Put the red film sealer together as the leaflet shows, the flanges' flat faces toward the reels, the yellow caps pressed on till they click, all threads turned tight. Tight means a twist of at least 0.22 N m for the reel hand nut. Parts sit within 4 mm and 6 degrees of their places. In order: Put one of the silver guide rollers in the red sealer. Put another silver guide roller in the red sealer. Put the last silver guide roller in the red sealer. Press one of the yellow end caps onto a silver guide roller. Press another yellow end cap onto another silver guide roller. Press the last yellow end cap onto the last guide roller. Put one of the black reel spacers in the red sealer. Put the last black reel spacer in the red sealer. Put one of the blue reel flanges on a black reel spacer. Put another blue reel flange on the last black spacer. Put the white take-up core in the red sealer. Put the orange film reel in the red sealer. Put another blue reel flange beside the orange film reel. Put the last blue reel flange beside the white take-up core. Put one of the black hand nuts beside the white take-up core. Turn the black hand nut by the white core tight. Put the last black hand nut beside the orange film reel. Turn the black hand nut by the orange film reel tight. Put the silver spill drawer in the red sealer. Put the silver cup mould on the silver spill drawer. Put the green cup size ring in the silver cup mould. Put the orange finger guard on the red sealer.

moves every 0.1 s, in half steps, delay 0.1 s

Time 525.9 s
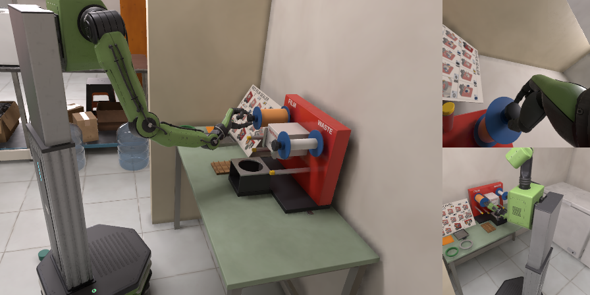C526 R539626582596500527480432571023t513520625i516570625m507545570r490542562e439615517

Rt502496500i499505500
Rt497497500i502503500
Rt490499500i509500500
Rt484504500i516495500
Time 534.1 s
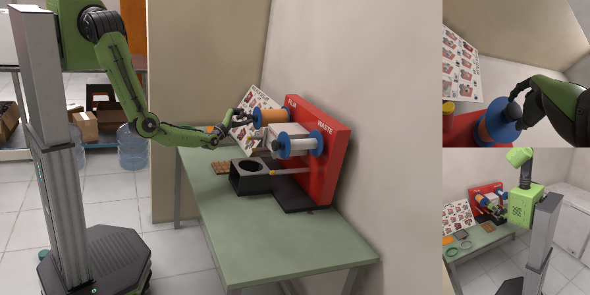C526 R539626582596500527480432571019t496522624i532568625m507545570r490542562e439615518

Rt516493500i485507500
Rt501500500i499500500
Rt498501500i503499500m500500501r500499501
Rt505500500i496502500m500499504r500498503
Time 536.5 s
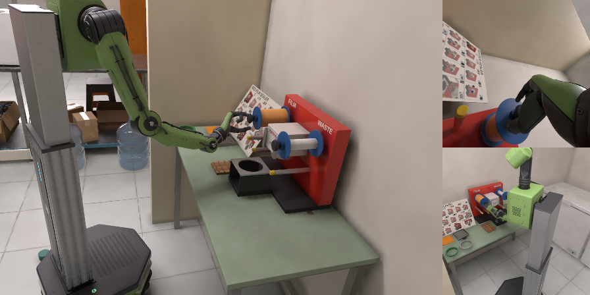C526 R539632582597500526481432571030t517517624i516581626m507544574r490540566e441615521

R512466459496494498500
R509452480496494498500i497490499
R502458501i498488499
R495468531502500501500
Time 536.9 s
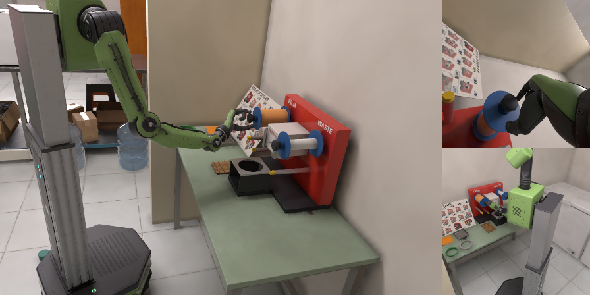C526 R541623577596500529478434572031t516515624i515577625m507544574r490540566e441613512

R488486552502504501500i500500501
R484510554504506502500i501502501
R488532541504506502500
R494548517504504502500t509508501i500501500
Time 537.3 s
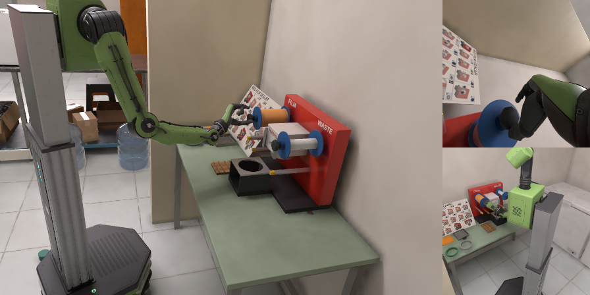C526 R539624586597500525482432571040t506506623i515577626m507544574r490540566e438616520

R500548500t512512501
R507532475t504506501
R512514453498498499500t500501500
R515488447498496499500t498499500
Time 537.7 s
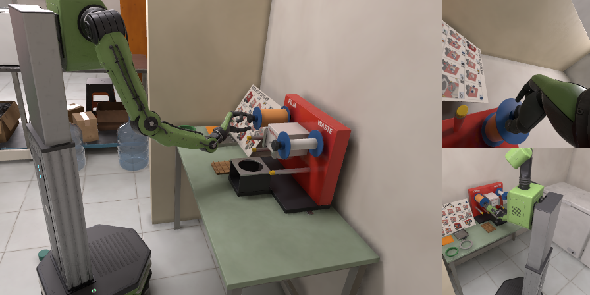C526 R540631582597500526481432571030t517517625i516581626m507544574r490540566e441615521

R512468459498494499500t498498500
R510452478496494498500t499499500i498490500
R502456501i499488499
R495468531502500501500
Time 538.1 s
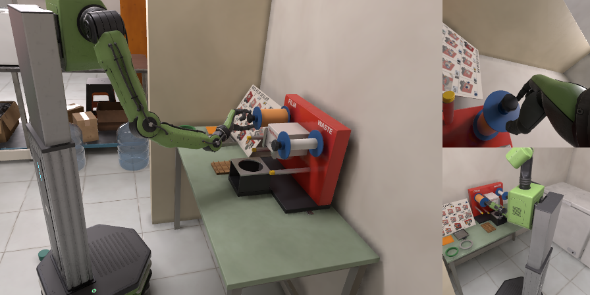C526 R541623577596500529478434572030t515516625i515578625m507544574r490540566e441613512

R488486552503504499500i499500500
R484510554503506499500
R486532540504506502500
R492548518t510508501i501501500
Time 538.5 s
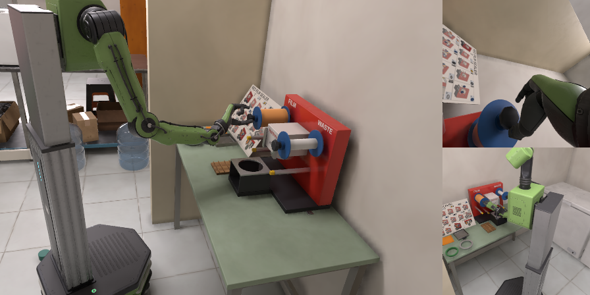C526 R539624586597500525481433571039t505506624i514578625m507544574r490540566e438615520

R500550500504502502500t513512501
R509534475500500500500
R512514453498498499500t500501500
R515486447498494499500t498498500
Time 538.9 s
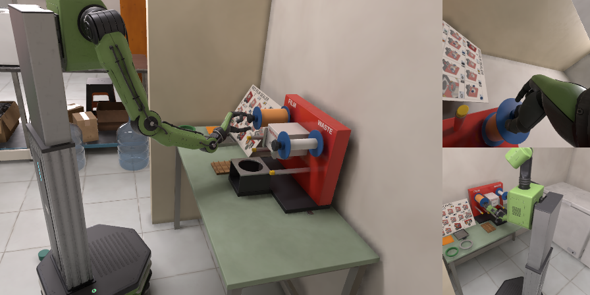C526 R540632582597500526481432571030t517518625i516581626m507544574r490540566e441615521

R512466459498494499500
R509452480496494498500i498490500
R502462501t499499500i498488500
R496492523502502501500
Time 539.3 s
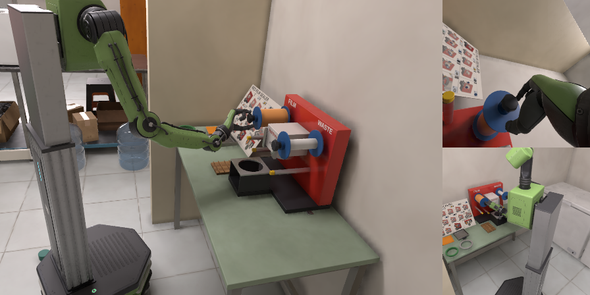C526 R541623577596500529478434572030t515515625i516578626m507544574r490540566e441613513

R491522535504504502500i499500500
R491520529502504501500i500502500
hold
Ri500501500
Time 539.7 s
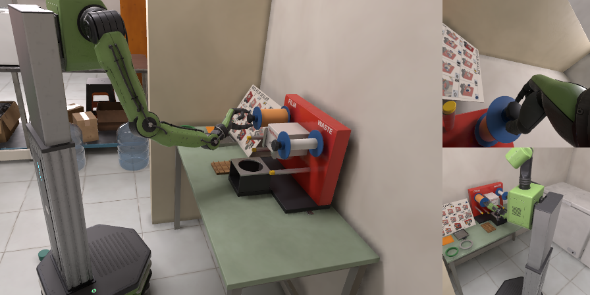C526 R540626583596500527480433571031t515515625i515578626m507544574r490540566e440615518

hold
hold
R499500502
R499500502
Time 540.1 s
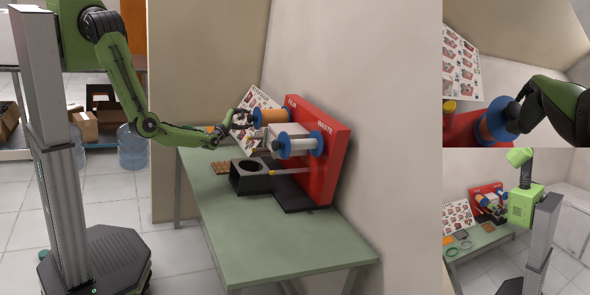C526 R540626582596500527480433571031t515515625i515578626m507544574r490540566e440615518

R499500502
hold
hold
Rt500506500i500495500
hold
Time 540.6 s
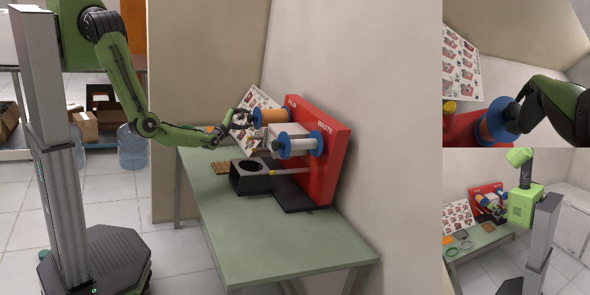C526 R539626583596500527480433571031t515515625i515578626m507544574r490540566e440615518

Ri500494500
Rt500500499i500494500
Rt500501500i500498500
Rt500508499i501493499r500500499
Rt501516497i502487497m500500497r500500497
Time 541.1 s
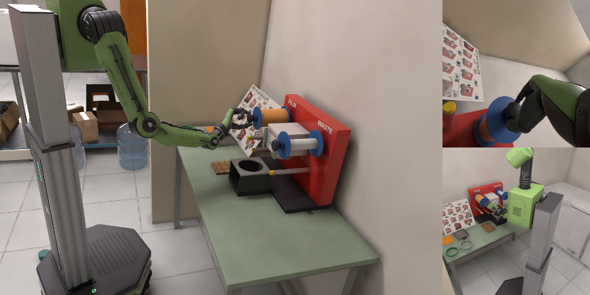C526 R539626583596500527480433571023t515519625i515572626m507544574r490540566e439615518

Rt501519496i502483496
Rm500500497r500500497
Rt501518496i502482495m500500497r500500497
Rm500500497
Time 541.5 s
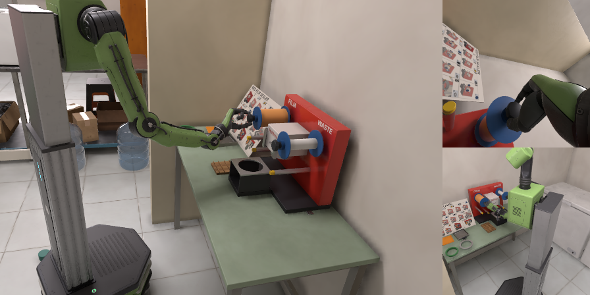C526 R539626583596500527480432571021t515521624i515571626m507544570r490540562e439615518

Rm500500497r500500497
hold
Rm500500497r500501497
hold
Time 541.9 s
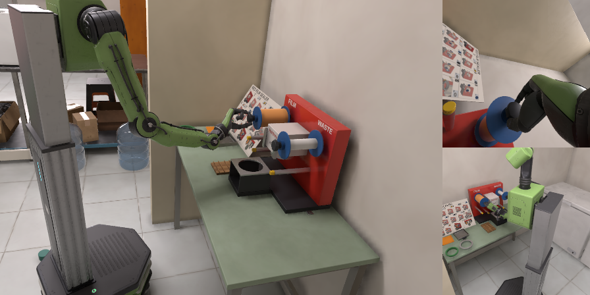C526 R539626583596500527480433571021t515521624i515571625m507544566r490541558e440615518

Rm500500497r500501498
hold
hold
Rt502519496m500501499r500502499
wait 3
